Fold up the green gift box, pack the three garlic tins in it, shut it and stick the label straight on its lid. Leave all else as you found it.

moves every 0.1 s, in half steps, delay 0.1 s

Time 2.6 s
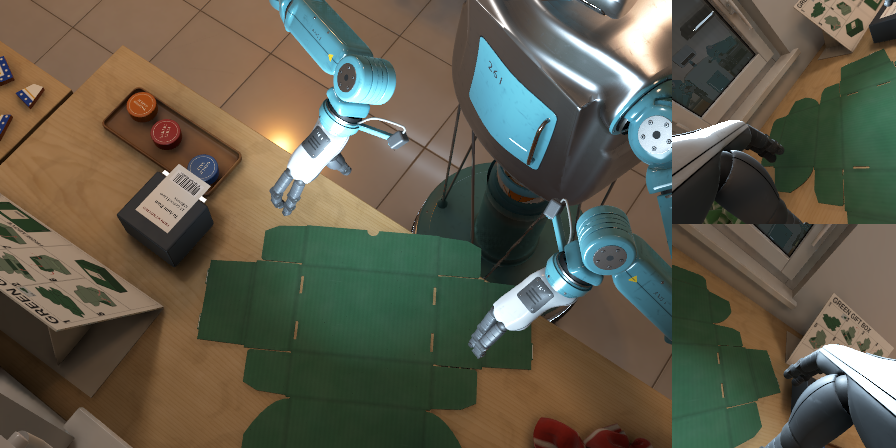C566 R487799399500600500417500445096t515488623i521606624m504606625e479767479 L557797340500600500583500555096t515512623i521394624m504394625e632792332

hold
B500499504
B500497514
B500494528
B501490542
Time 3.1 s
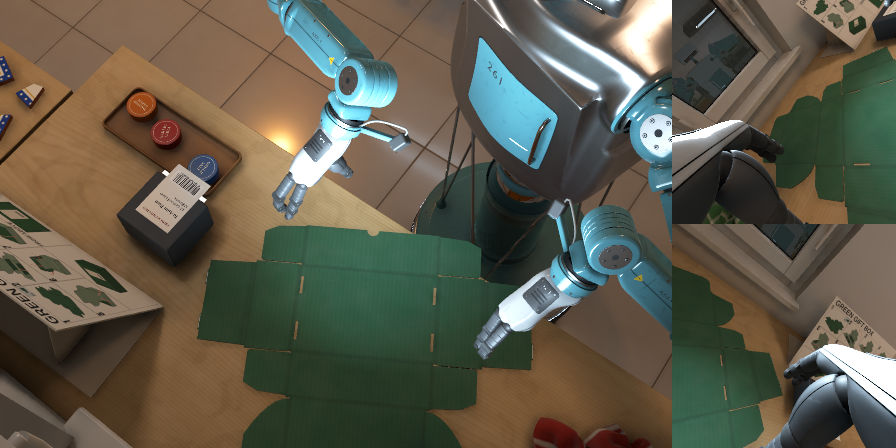C566 R489799395500600500419500441096t515488623i521606624m504606625e478767474 L562797340500600500581500559096t515512623i521394624m504394625e637792335

B501487553
B501485562
B501484568
B501484572
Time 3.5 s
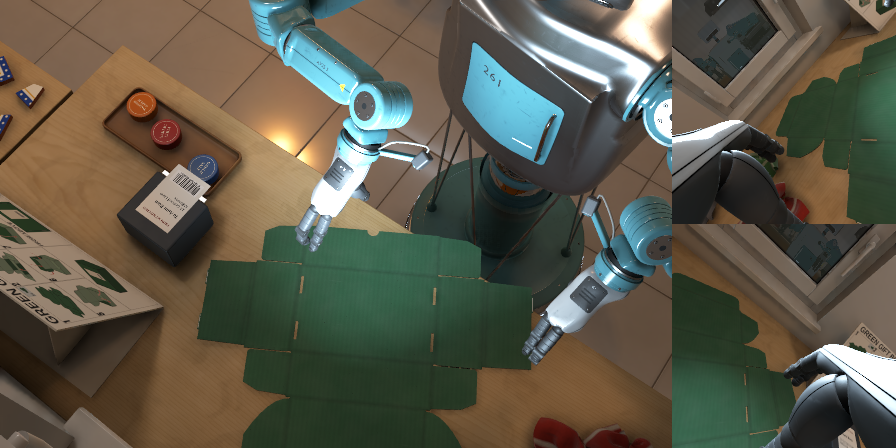C566 R499799381500600500431500428096t515488623i521606624m504606625e474767457 L581797340500600500569500572096t515512623i521394624m504394625e655792348

B502484574
B502484572
B501484567
B501486559
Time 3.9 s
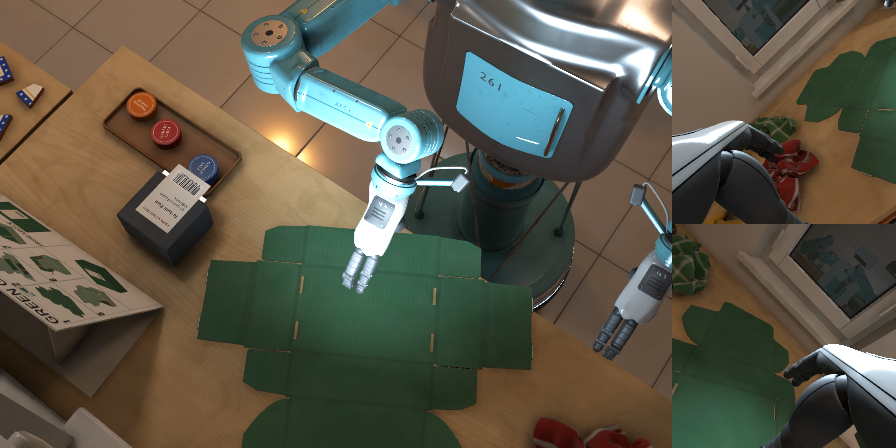C566 R514800366500600500448500414096t515488623i521606624m504606625e473767435 L603797344500600500552500586096t515512623i521394624m504394625e674792369

B501489549
B501492537
B500495524
B500498510
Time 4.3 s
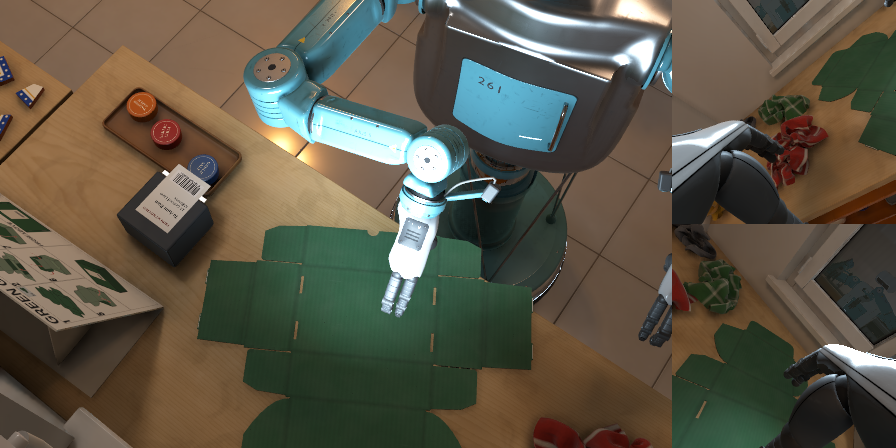C566 R524799360500600500459500409096t515488623i521606624m504606625e475767423 L615797348500600500541500591096t515512623i521394624m504394625e682792381

hold
hold
hold
hold
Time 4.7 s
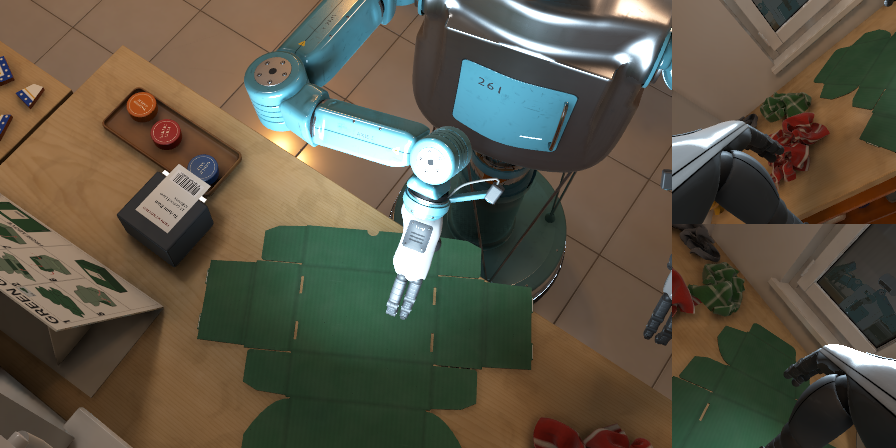C566 R524799360500600500459500409096t515488623i521606624m504606625e475767423 L615797348500600500541500591096t515512623i521394624m504394625e682792381

R462516487491494498500 L465518486493498505500e491500492
R421532474483486496500 L429536473487494513500e468520482
R397542468480482496500 L409544466485492516500e449542477
R399540466478484495500 L409544466485494516500
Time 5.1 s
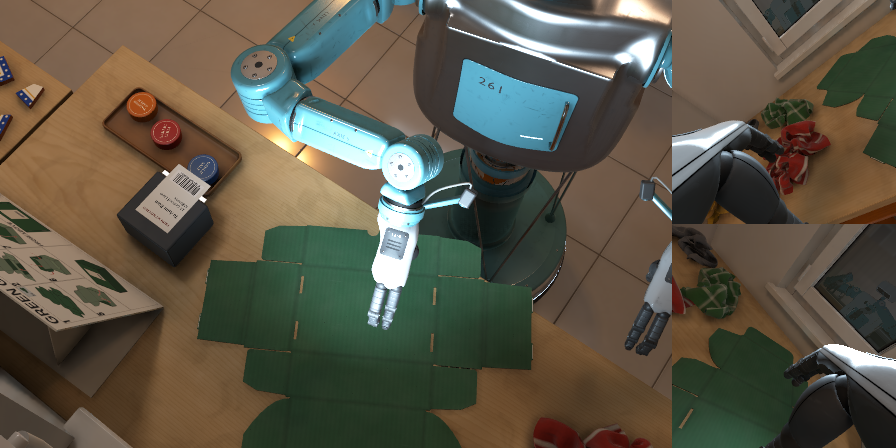C566 R511805355502600491467492406096t515488623i521606624m504606625e466773432 L603803344493600493537509592096t515512623i521394624m504394625e677796378

R404538465478484495500 L414542466483494514500
R403540467478484495500 L413544467483494514500
R400542467478484495500 L411544466483492514500
R401540466478484495500 L411546466483492514500e431558505
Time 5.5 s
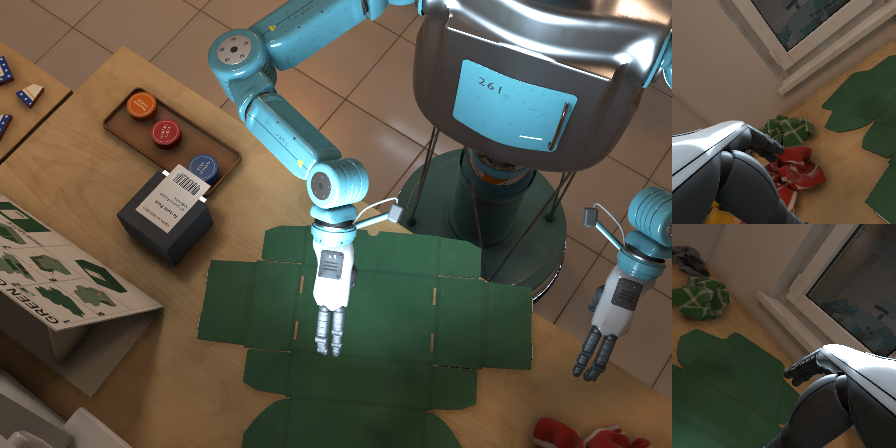C566 R491813347508597477477479405096t515488623i521606624m504606625e457781446 L584812336484597481531523592096t515512623i521394624m504394625e663807376

R404540465480482496500 L411546466485494516500e429556511
R406540467480482496500 L413546467485494516500
R409538469480484496500 L419542467484494513500
R416536470481486495500 L423540471484494513500
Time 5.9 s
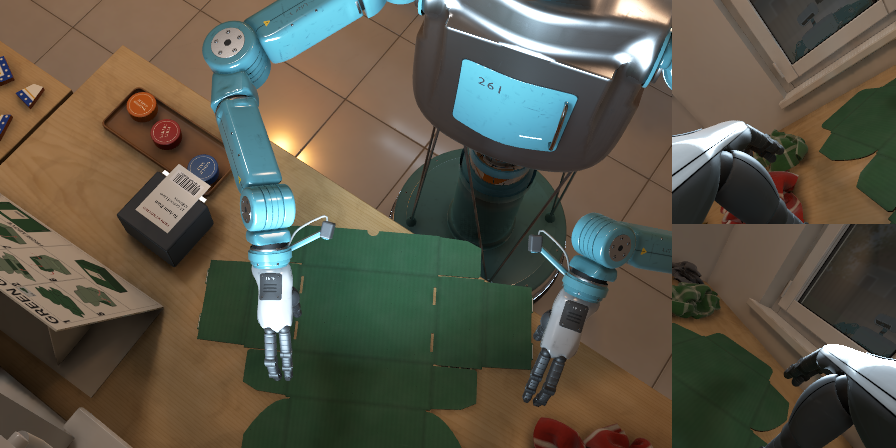C566 R473821341514593466487468406096t515488623i521606624m504606625e456784451 L568820329476593471525534591096t515512623i521394624m504394625e652815377

R422534472483488496500 L432540473487494513500
R426534473483490499500 L441544475488494511500
R435538475484490500500 L451548475490496510500
R454554483490492500500 L473556483
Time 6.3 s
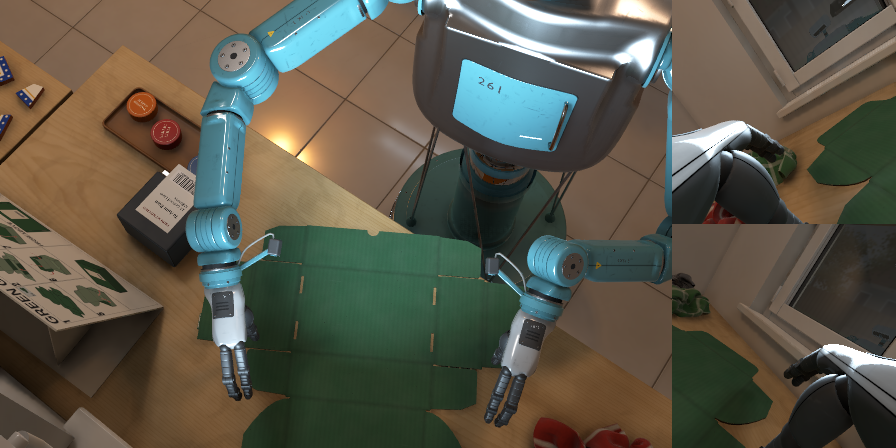C566 R457828335519588456494457410096t515488623i521606624m504606625e458789449 L554828323471588462518544588096t515512623i521394624m504394625e641822380

R475564493 L496558489497498503500e507514516
R488554498 L507550495
R496538499 L506536499499500502500
R497520500 L502520501
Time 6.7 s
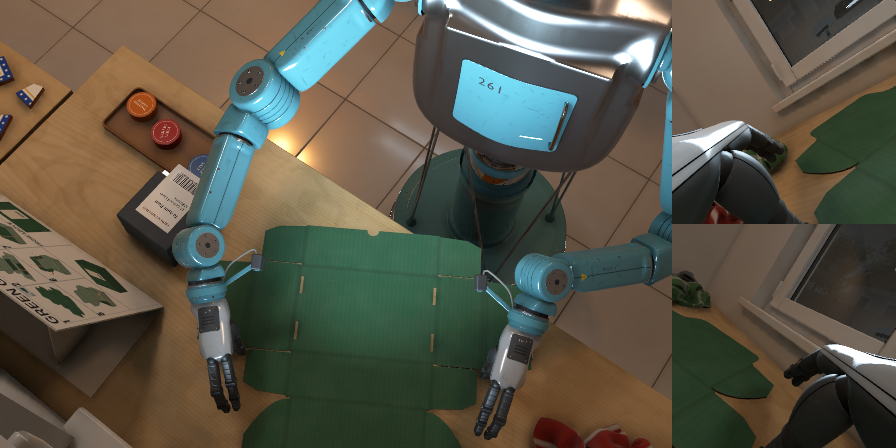C566 R452839333521586454496454411096t515488623i521606624m504606625e466798442 L552839321469586460516546587096t515512623i521394624m504394625e640825384

hold
R501512498500500500500
R501512498 Lt500502499
hold
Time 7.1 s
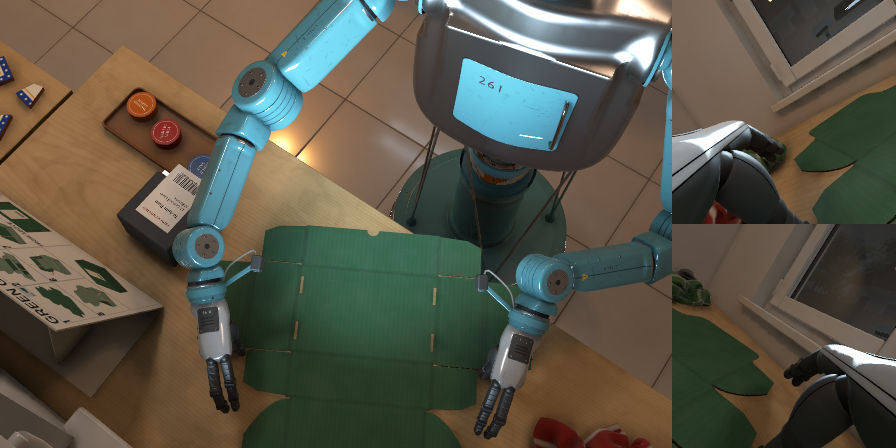C566 R452839333521587455496454411096t516488623i521606624m504606625e467798441 L552839322469586461516546587096t515511623i521394624m504394625e640825384

R503510505 L499510504t500503499
R508506512 L495506512
R511504522497502500500t500498499 L494504516498502499500
R510504532497506500500t501495499 L494504513498506499500t501505498
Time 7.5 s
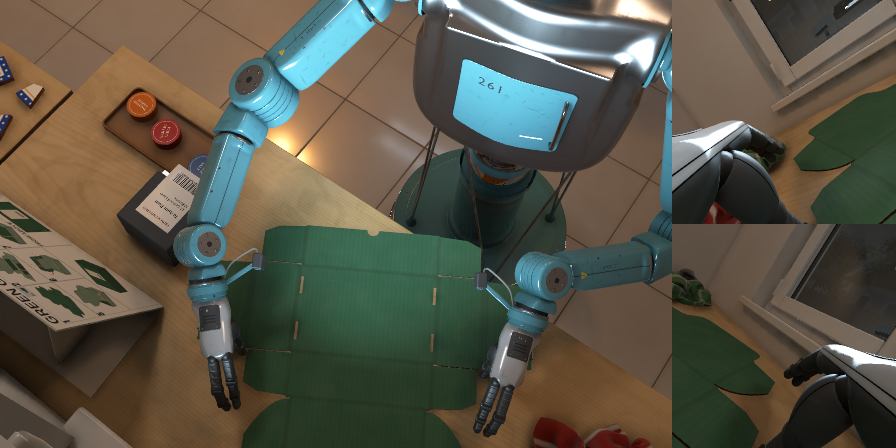C566 R453839335520587454495454411096t514491624i521606624m504606625e464798445 L552839323469587461517546587096t514510624i521394624m504394625e640826385

R508504540500508500500 L498504509497508500500t501505498
R509504546500512500500t501494498 L499504504499512502500t501506498
R509504549500514500500t500494498 L497504503500514500500t501506498
R511504553498512499500e469476560 L497504503500514500500t501506498
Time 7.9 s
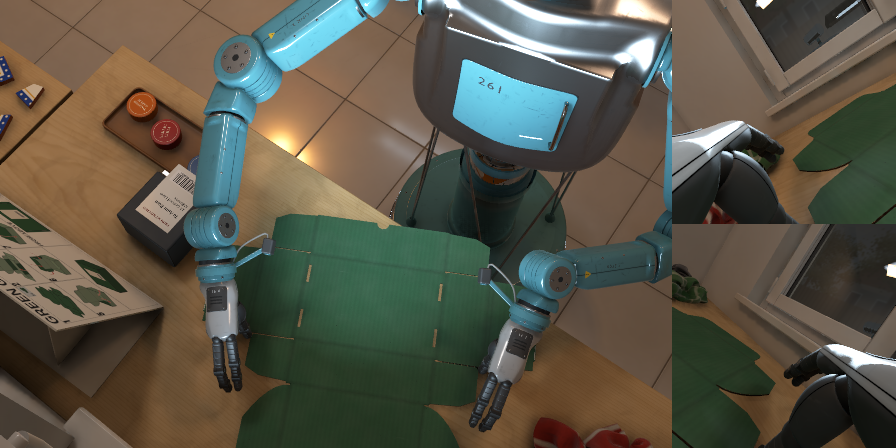C566 R454839344516587453488454412096t515489623i521606624m504606625e457795457 L551839324466586463524546585096t516511623i521394624m504394625e643825384

R514506553500510497500t500495498e482500560 L496506505500514500500t501506498
R519508559501512498500 L495506506500514500500t502506498
R518506566501518498500 L495506506500518500500t502505498
R516506572500520500500 L494504508500520500500
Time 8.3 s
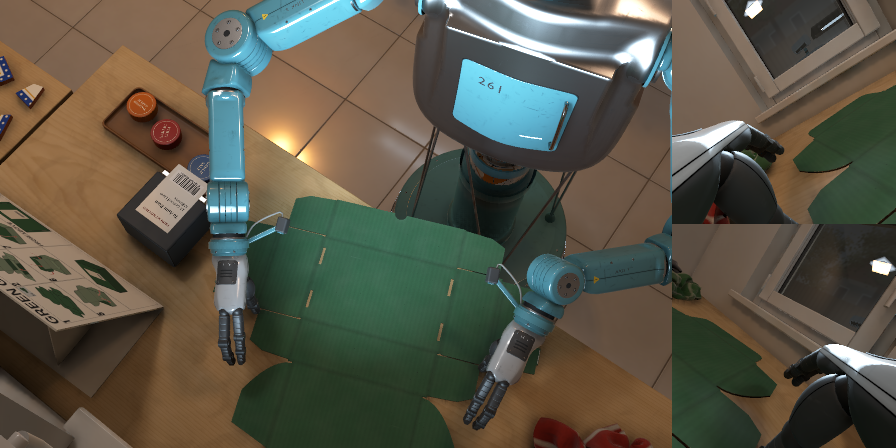C566 R457839355512587452479455413096t515487623i521606624m504606625e454798471 L550839325462586467533546582096t517512623i521394624m504394625e646823383

R516504572497520500500 L491504508500520500500t500504498
R517504574499520502500 L490504510500518500500t498503499
R518506572500520500500t501497499 L491504511500520500500t497501499
R521504572500520500500 L491504511500520500500t500501499
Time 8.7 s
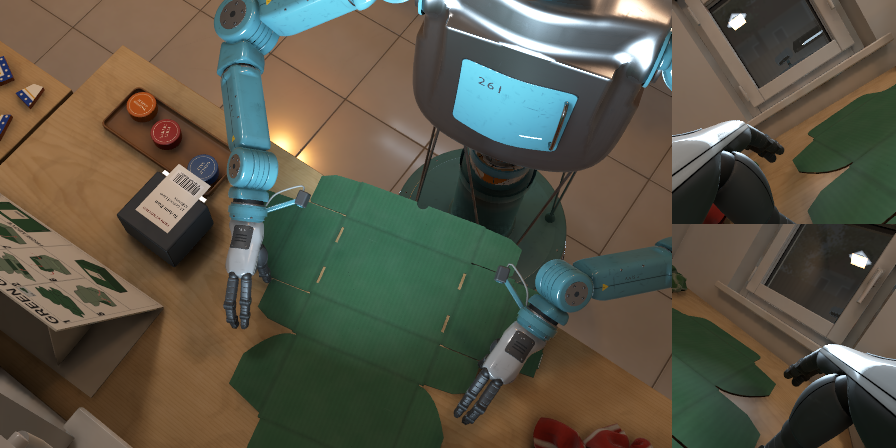C566 R460839370504587450467454418096t515487623i521606624m504606625e457805487 L548839327458586473544546577096t516512622i521394624m504394625e649820381

R523504570500518500500 L491504511500518500500t499502499
R522504565500516500500 L490504512500516500500t501502499
R521504559498516499500 L490504512500516500500t503502499
R521504551497514500500 L491504511500514500500t500501499
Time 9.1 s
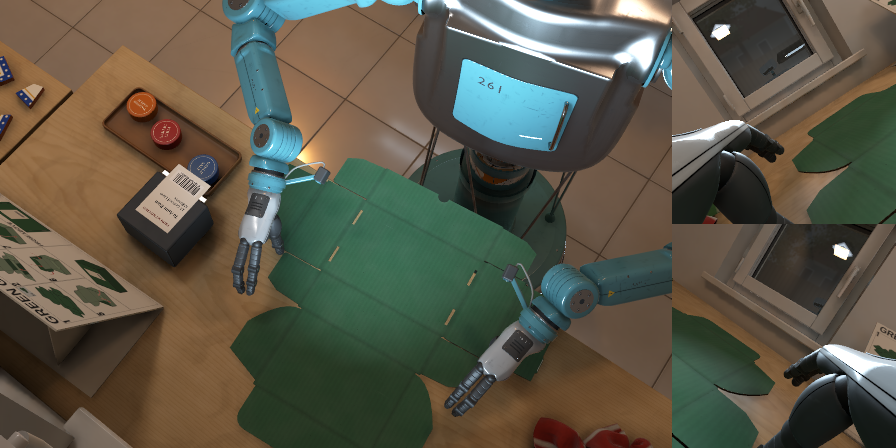C566 R463839384498587450456454422096t516488623i521606624m504606625e460807499 L546839330455586478554546571096t515512622i521394624m504394625e651817378

R519504544499512502500t499497499e509498533 L492504509500512500500t504502500
R515504533500508500500e505496525 L492502509500510500500t502501500
R512504523500506500500t498496498 L494502508t504502500
R503500513t498495498 L496500499502504501500t502501499
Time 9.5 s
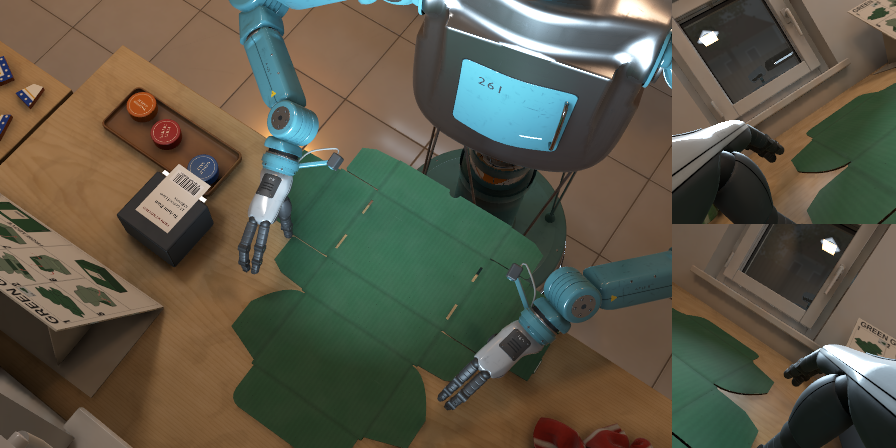C566 R466839391495587450451454426096t516489624i521606624m504606625e462806504 L545839331454587481558546567096t516512622i521394624m504394625e651815377

R490498502 L497496487t500501499
R484500492501498496500t499496498 L494498479503502500500t502500500
R484504485505498491500 L489504478508502496500t498499502
R486510483506496489500t500502501 L487512479512502495500t499499502
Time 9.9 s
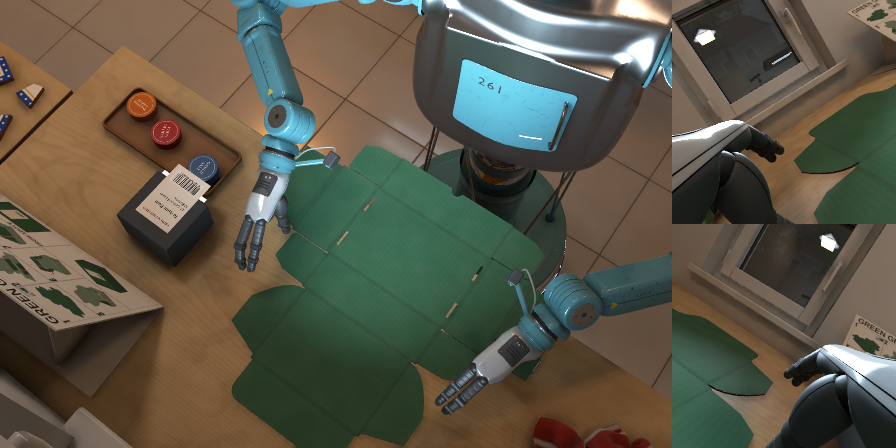C566 R463839390498588452450457425096t515484621i521606624m504606625e460805503 L544839328454588485560543567096t518513622i521394624m504394625e650813374

R484512482507496488500t500504502 L487512479514502496500e481474476
R489510488t500505502 L491510485510502498500t501499501
R494508492t500506502 L496508492t498497501
R497506497500500500500t500507502 Lt497496501
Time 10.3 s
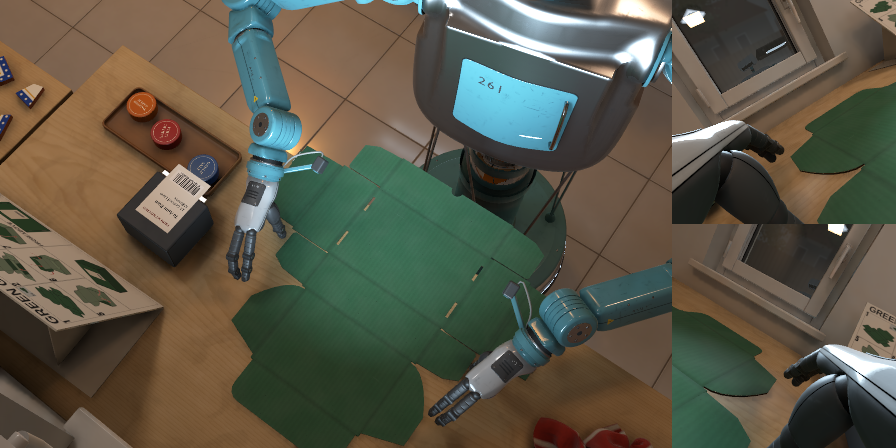C566 R461840388504589455449463422096t516483621i521606624m504606625e458802500 L542840326456589492562537569096t518515622i521394624m504394625e647809371

Rt499508503 Lt496495501
R500506497t499507502 Lt496495501
R504506498t499507502 L502506501t496495501
R513502500 L502502510499500502500t496495501
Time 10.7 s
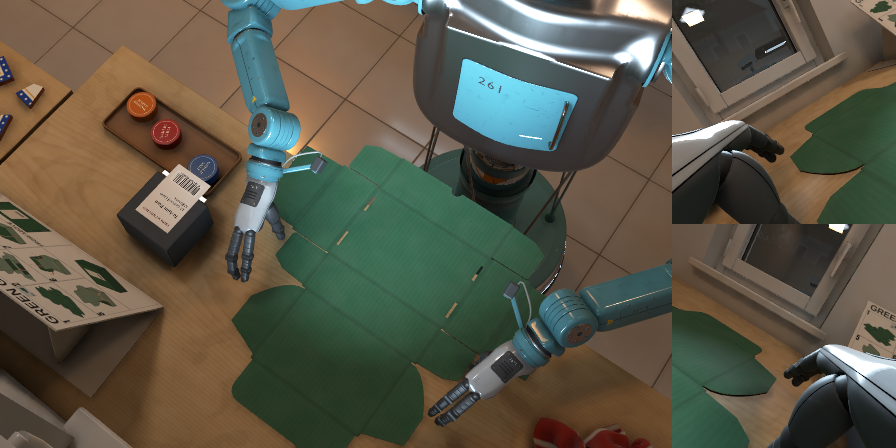C566 R461840388504590456449464422096t516487623i521606624m504606625e458802500 L542840326456589492562537569096t517513622i521394624m504394625e647809371

R518500500497500500500t499506502 L500500516t496496501
R518500494t500503501 L494502513
R514498493 L491500511
R507494495497500500500t501499500 L493496505502500501500t501501500
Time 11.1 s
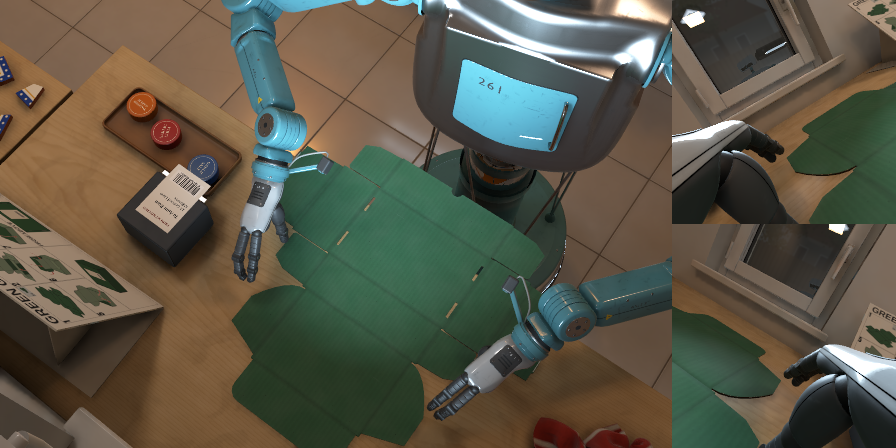C566 R464840387504589455449463422096t514492624i521606624m504606625e459804500 L541840328456589492562537569096t511509623i521394624m504394625e647810372

R504488498497500497500t502498500 L497490503502500504500t503501500
R504482498t504498500 L497482503t505501500
R504478498497500497500t505498500 L496478505502498504500t506501500
R505474497497500495500t506498500 L493472505503498505500t508501500
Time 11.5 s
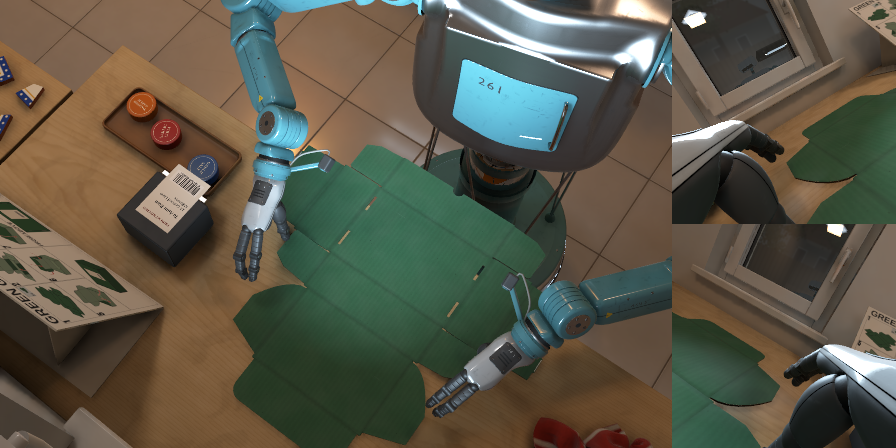C566 R465837387505589454449462423096t511489623i521606624m504606625e458803500 L541837329454588493561538570096t510511622i521394624m504394625e647809371

R509470492495500493500 L489468507505500507500t509500500
R515466489495502493500t508500500 L485464511505500507500t510499500
R521464484494502492500t509500501 L479464516506500508500t510498500
R531464479493502489500t511501501 L470464524508498509500t509497501
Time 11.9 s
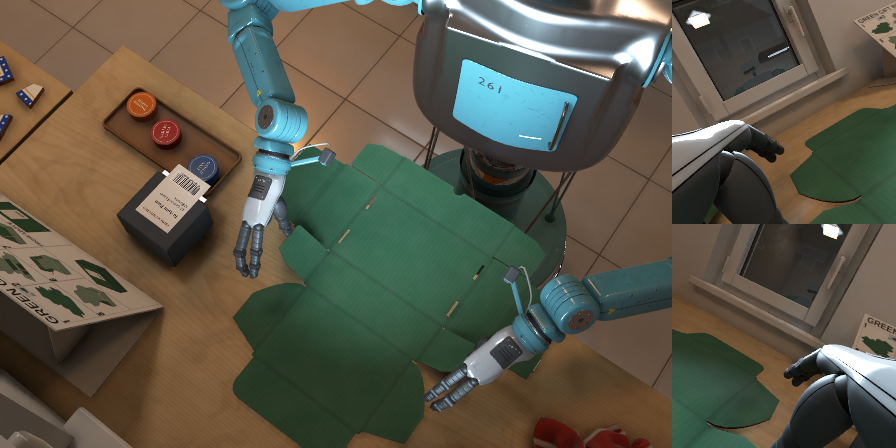C566 R466831385508587452448462423096t510487622i521606624m504606625e457802499 L539831330451587495560538570096t510512622i521394624m504394625e647808370

R538468472493500489500t512501501 L460470530510498510500t510496501
R545482467492502488500t514501501e513536462 L452482536508498512500t511497501
R552502462492502488500 L447502539508498512500t514497501
R555522458492502488500t509500500 L443524538508498512500
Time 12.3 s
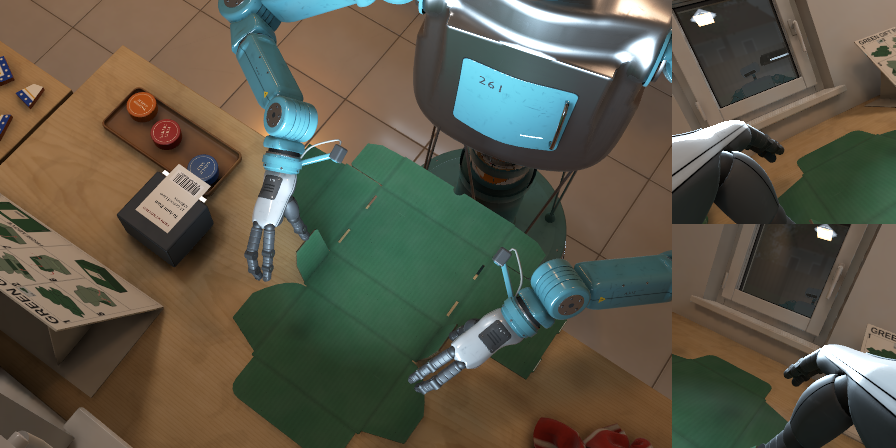C566 R474823380514584448446463425096t520490624i521606624m504606625e458804493 L532823336446584500558537572096t519509622i521394624m504394625e642808369

R553534458491502492500t500497499 L444536537507496511500
R550530461491502495500t499498500 L448530538502498510500t499500500
R548534467t498499500 L457534537t498500500e465528523
R538540472t498499500 L463542529t497500500
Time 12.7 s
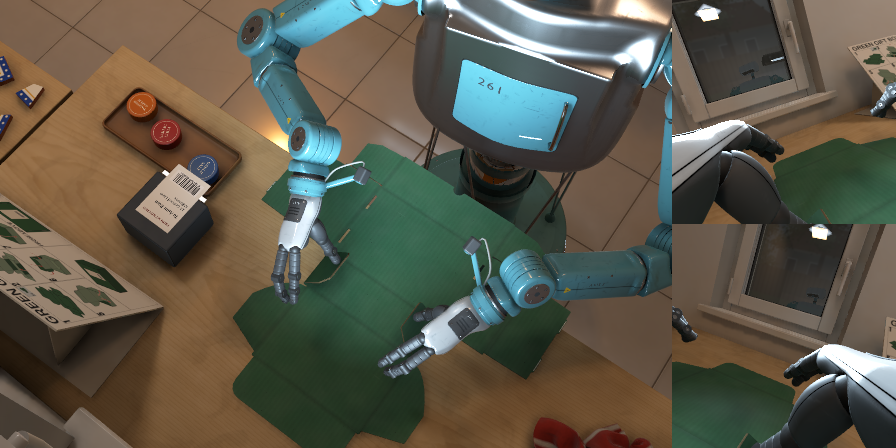C566 R486830371519580444443462427096t522487623i521606624m504606625e467819483 L519830345441581504555537574096t523508623i521394624m504394625e632816375

R528544479t498500500 L472544521t496500500
R516538487t496500500 L481538513t496499500
Rt496500500 L493516505t496499500
R495480503t496500500 L507480495t496499500
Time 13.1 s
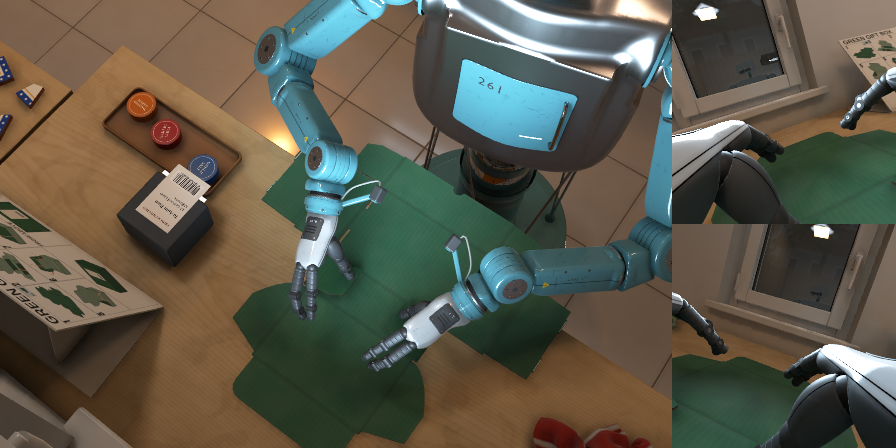C566 R490837367519580444443462427096t519487623i521606624m504606625e472824480 L515837349441580503555538574096t518508623i521394624m504394625e628820378

R484446513t496501500 L517448486
R474430520e458458507 L526430480
R463430526 L536430472t499502501
R450436536503500503500 L549436462497500497500t500504501
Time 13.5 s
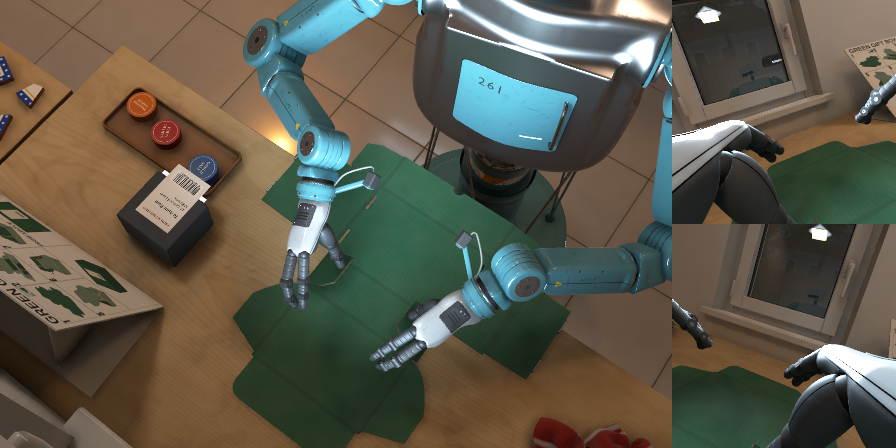C566 R486826370518580443443462427096t515488623i521606624m504606625e467819481 L519826345441580503555538574096t515507623i521394624m504394625e631816375

R452452536505500504500 L548450464497500495500t500504500
R474474522 L528474479
R492492506500500503500 L508494494498500499500
hold
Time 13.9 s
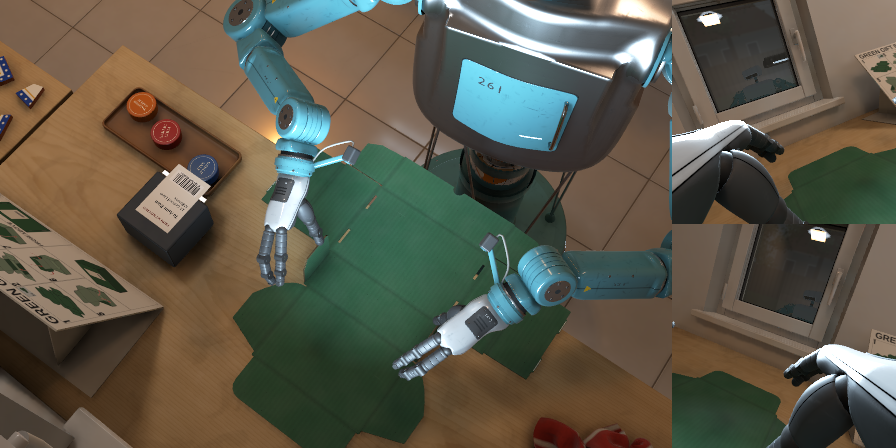C566 R479818376517582445444462427096t515488623i521606624m504606625e460809487 L527818340442582502556538574096t515512623i521394624m504394625e637809370

L500500500
hold
hold
hold
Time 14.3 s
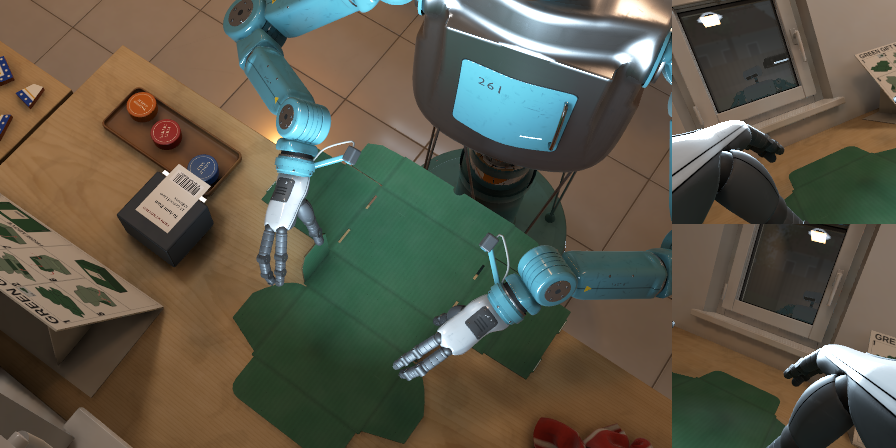C566 R479818376516582445444462427096t515488623i521606624m504606625e460809487 L527818340442582501556538574096t515512623i521394624m504394625e637810370

R500496500 L500496500
R500482500e514502499 L500482500e493496512
R500464500e527498499 L500464500e485488524
R500450503e531490497 L500448503e483478527
R500444503e526484493 L500444503e483474524
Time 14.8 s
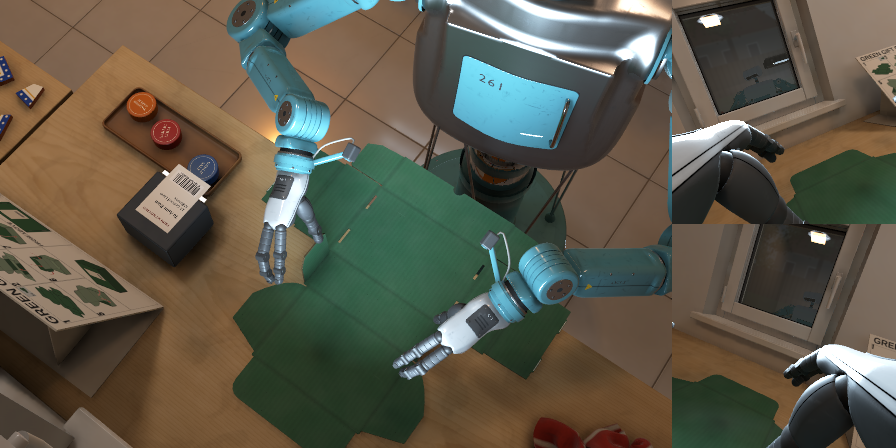C566 R479812376516582445444462427096t515488623i521606624m504606625e464808486 L527812340442582501556538574096t515512623i521394624m504394625e635807373

R500452500e524480493 L500452500e485472521
R500460497e522478495 L500460497e489470520
R500462500e524478496 L500462500e489470520
R500464500e525480497 L500464500e487472523
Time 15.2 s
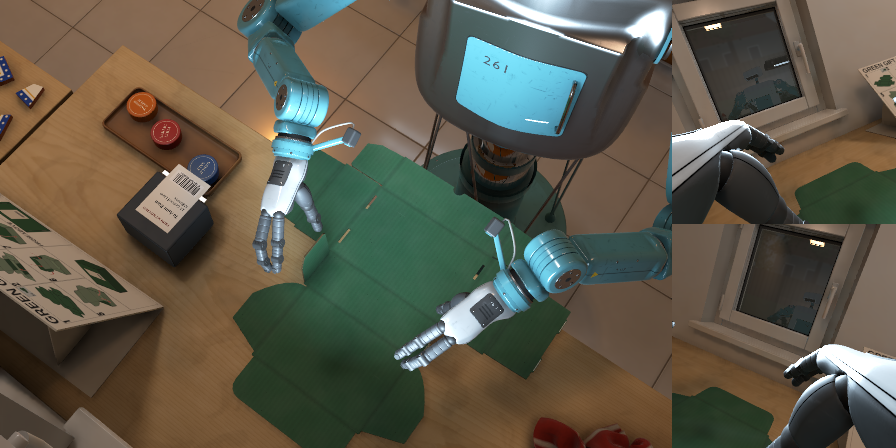C566 R479803376516582445444462427096t515488623i521606624m504606625e467805485 L527803340443582501556538574096t515512623i521394624m504394625e633802377

R498476499e528486500 L500478500e490478525
R500492497e524500499 L498492499e489492520
Re513506497
R500504500
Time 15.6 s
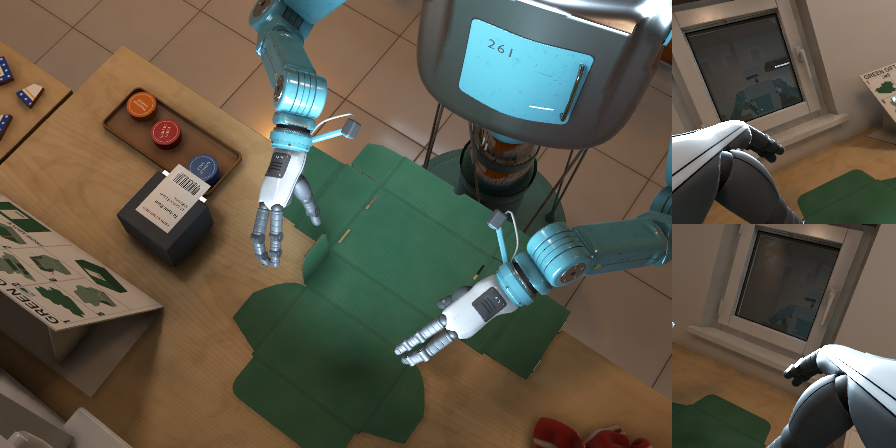C566 R479798376516582445444462427096t515488623i521606624m504606625e473803485 L527798340442582501556538574096t515512623i521394624m504394625e630798382

L500498500
hold
hold
B497502493
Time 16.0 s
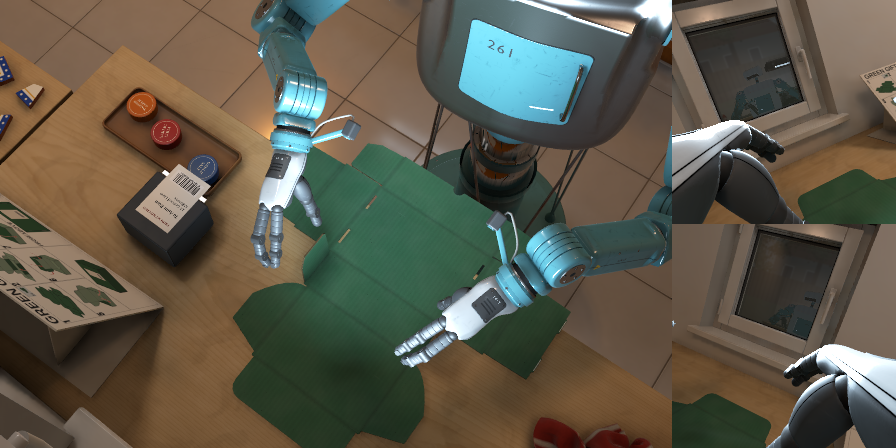C566 R479798376516582445444462427096t515488623i521606624m504606625e473803485 L527798340442582501556538574096t515512623i521394624m504394625e630798381

B490505477
B482508460
B477511447
B475513443
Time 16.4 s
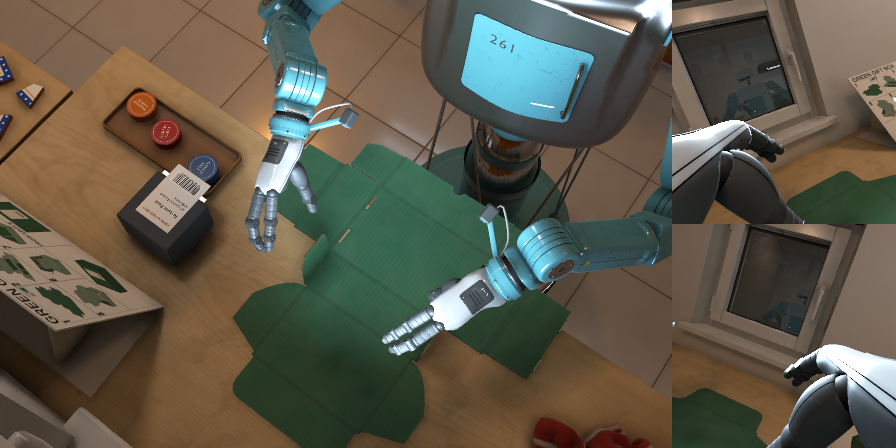C566 R475798389512582444438462432096t515488623i521606624m504606625e480803501 L520798349443582506562538569096t515512623i521394624m504394625e626798382

B476512447
B482509459
B490505476
R497502497501500498500
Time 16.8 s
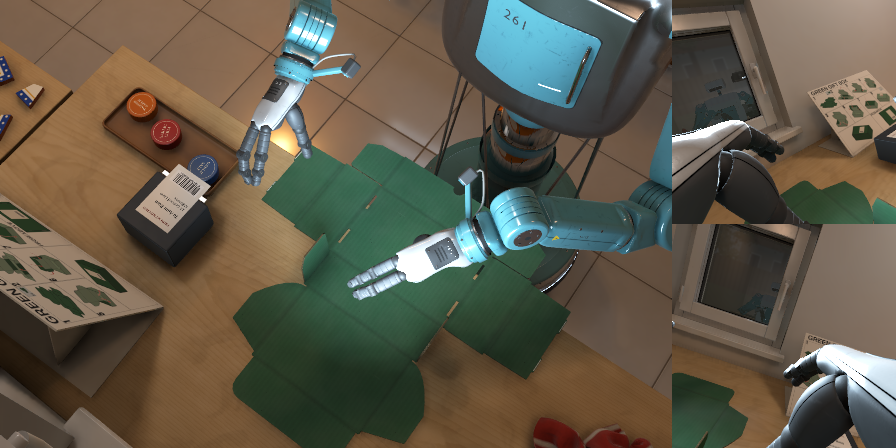C566 R473798413503582442429461441096t515488623i521606624m504606625e492803520 L511798366444582514571538559096t515512623i521394624m504394625e621798383

hold
hold
hold
hold
